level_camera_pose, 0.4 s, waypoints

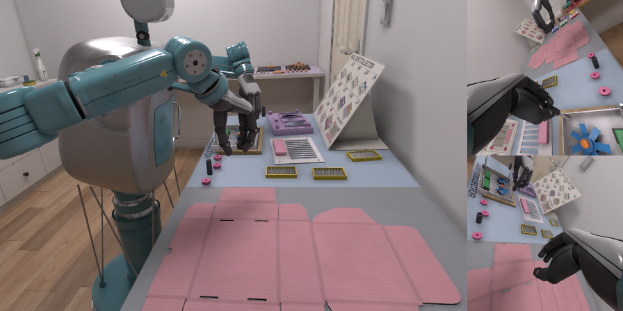R -10 251 642, 0 100 0, 77 0 63, 22, tips 15 28 124, 24 65 125, 7 65 125. L 36 296 1020, -1 100 -5, -41 4 91, 7, tips 15 -35 124, 24 -57 126, 6 -59 125. Base. Camera 418, -2 39 92, 100 6 0
R497563410500600500577500563022t500500500i500500500m500500500 L509574505499600495459504591007t500500500i500500500m500500500 B500500500

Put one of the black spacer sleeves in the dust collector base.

R497563411500600500578500563023m500501501 L509579505499600495459504591000t501493498i499504499m500503499 B500499500
